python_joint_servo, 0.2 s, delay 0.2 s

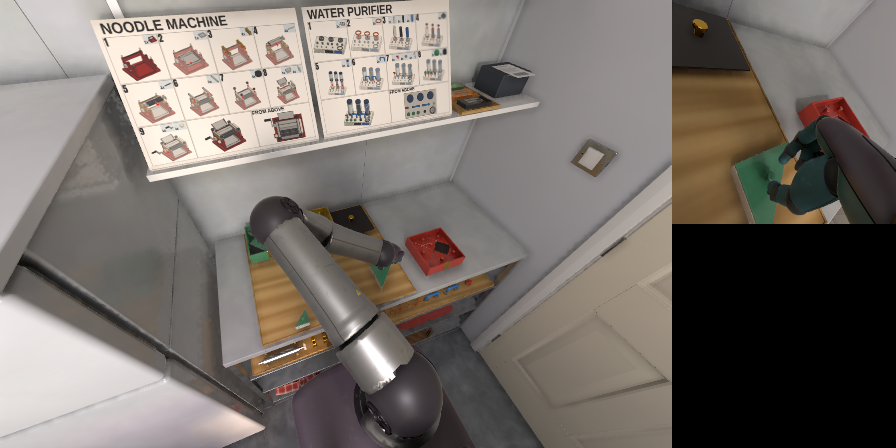R joints -20 73 -51 115 -38 -26 100, 466 -225 889, 0 0 -100, 61 -79 0, 12, tips 15 28 125, 15 66 126, 6 44 74, -10 40 66, -21 39 59. Torso joints 812. Base. Camera 17 127 1697, 63 -23 -74, -34 -94 0
arm.servo_j([-0.353, 1.271, -0.891, 2.004, -0.668, -0.457, 1.753])
arm.gripper.move(0.012)
arm.move_thumb(0.015, 0.028, 0.125)
arm.move_index(0.015, 0.066, 0.126)
arm.move_middle(0.006, 0.044, 0.074)
arm.move_ring(-0.010, 0.040, 0.066)
arm.move_little(-0.021, 0.039, 0.059)
torso.move(0.812)
base.move(0.000, 0.000, 0.000)

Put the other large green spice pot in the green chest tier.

arm.servo_j([-0.353, 1.333, -0.879, 1.978, -0.615, -0.472, 1.749])
arm.gripper.move(0.004)
arm.move_thumb(0.015, 0.034, 0.125)
arm.move_index(0.016, 0.060, 0.126)
arm.move_ring(-0.010, 0.040, 0.065)
